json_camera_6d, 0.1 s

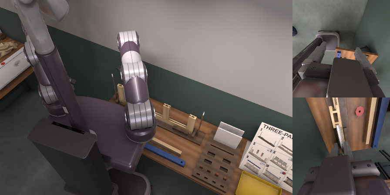R -89 -43 1435, 1 62 78, -49 69 -54, 19. L -476 -22 1401, 2 63 77, 49 -68 54, 94. Base. Camera 1276, -2 -62 -78
{"right": {"position": [-0.089, -0.043, 1.435], "rotation": [0.872, 0.375, -0.315, -0.489, 0.686, -0.538], "gripper": 0.019}, "left": {"position": [-0.476, -0.022, 1.401], "rotation": [-0.871, -0.369, 0.325, 0.491, -0.681, 0.542], "gripper": 0.094}, "base": [0.000, 0.000, 0.000]}

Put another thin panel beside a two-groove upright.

{"right": {"position": [-0.089, -0.045, 1.432], "rotation": [0.872, 0.375, -0.314, -0.489, 0.687, -0.538], "gripper": 0.019}, "left": {"position": [-0.476, -0.022, 1.401], "rotation": [-0.871, -0.370, 0.325, 0.491, -0.681, 0.543], "gripper": 0.094}, "base": [0.000, 0.000, 0.000]}
